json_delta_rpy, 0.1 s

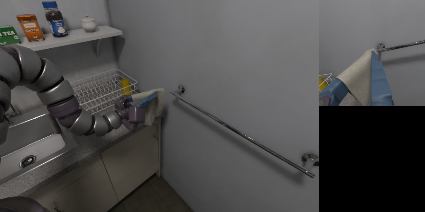R 680 190 1162, 99 10 4, 10 -99 -9, 2. Camera 280 -316 1594, 52 60 -61, 76 -65 0

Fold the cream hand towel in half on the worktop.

{"arm": {"position": {"x": 3.9, "y": -8.5, "z": -13.9}, "rotation": {"roll": 0.3, "pitch": -0.2, "yaw": 1.1}, "grip": 0.00}}
